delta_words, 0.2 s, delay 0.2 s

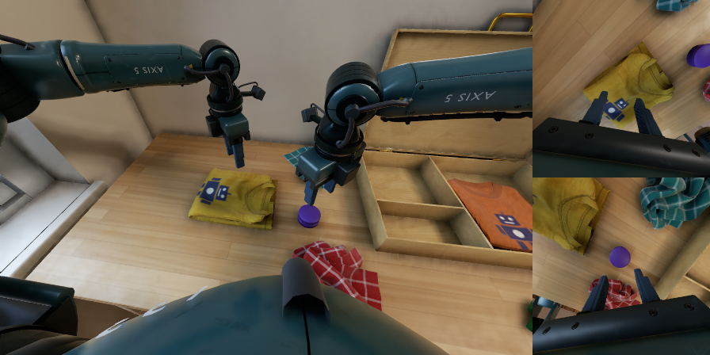R 111 315 262, 2 100 7, 83 -6 56, 45. L -77 317 381, 3 100 -1, 48 -2 -88, 47. Base. Head 8 46. Camera 1174, 0 72 70, 100 0 0

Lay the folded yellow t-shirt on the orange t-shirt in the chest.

R left 35 near 21 ccw 14 tipright 1 open 3 L right 6 down 5 away 29 tipnear 3 cw 15 tipleft 1 open 5 B500500500 E501500
